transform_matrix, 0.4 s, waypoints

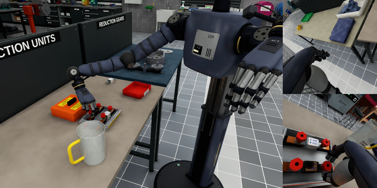R 569 -328 62, 0 0 -100, -16 99 0, 32, tips 15 23 124, 24 70 125, 6 70 125, -10 40 66, -21 39 60. L 440 371 446, 0 0 -100, -100 0 0, 96, tips 15 12 123, 21 -106 124, 4 -106 125, -13 -107 122, -28 -104 102. Base. Camera 864 549 659, -51 -71 -48, -82 58 2
right matrix: -0.987 -0.160 -0.002 0.569 -0.160 0.987 -0.001 -0.328 0.002 -0.001 -1.000 0.062; gripper: 0.032; thumb: 0.015 0.023 0.124; index: 0.024 0.070 0.125; middle: 0.006 0.070 0.125; ring: -0.010 0.040 0.066; little: -0.021 0.039 0.060
left matrix: 0.001 -1.000 -0.001 0.440 -1.000 -0.001 -0.001 0.371 0.001 0.001 -1.000 0.446; gripper: 0.096; thumb: 0.015 0.012 0.123; index: 0.021 -0.106 0.124; middle: 0.004 -0.106 0.125; ring: -0.013 -0.107 0.122; little: -0.028 -0.104 0.102
base: 0.000 0.000 0.000

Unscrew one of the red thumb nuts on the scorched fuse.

right matrix: -0.784 0.621 0.002 0.568 0.621 0.784 -0.001 -0.328 -0.003 0.001 -1.000 0.062; middle: 0.006 0.071 0.125; little: -0.022 0.039 0.059
left matrix: 0.001 -1.000 0.000 0.439 -1.000 -0.001 0.000 0.370 0.000 0.000 -1.000 0.446
